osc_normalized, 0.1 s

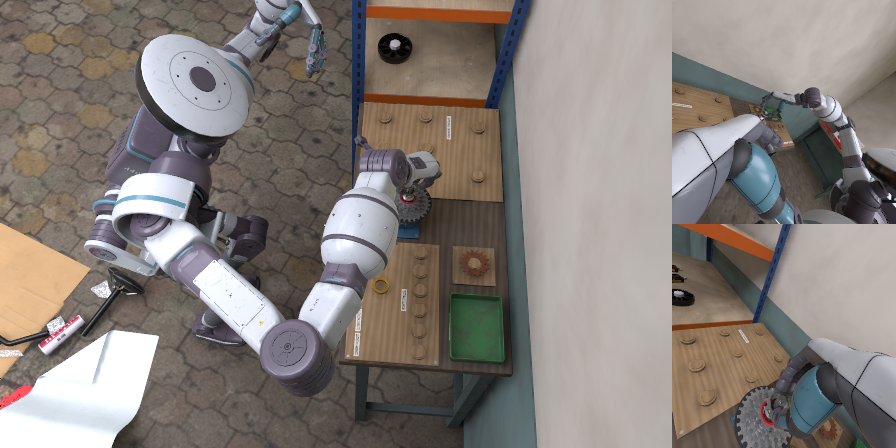R 642 31 988, -6 8 -99, 81 58 0, 28, tips 21 33 153, 33 80 154, 9 84 154. L 296 269 1151, -40 -86 -32, -92 35 20, 119, tips 21 14 152, 30 -130 154, 6 -130 154. Base. Camera 604 -827 2341, -9 47 -88, 99 14 -2

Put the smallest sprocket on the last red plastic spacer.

[0.000, 0.000, -0.019, 0.000, 0.000, 0.000, 0.77, 0.000, 0.000, 0.000, 0.000, 0.000, 0.000, 0.000, 0.000, 0.000, 0.000, 0.000, 0.000, 0.000, 0.000, 0.000, -1.00, 0.000, 0.000, 0.000, 0.000, 0.000, 0.000, 0.000, 0.000, 0.000, 0.000, 0.000, 0.000]
